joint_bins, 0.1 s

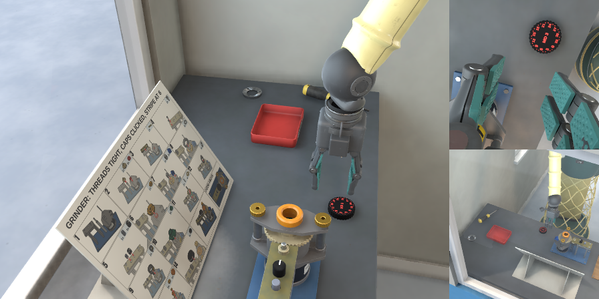R joints 134 -2 12 104 -15 -31 122, 732 -102 139, 0 0 -100, -99 16 0, 54. Torso joints 733. Base. Camera 844 585 760, 11 -77 -63, -99 -10 -5

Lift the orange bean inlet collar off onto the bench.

129 126 131 121 130 120 129 123 128 128 128 128
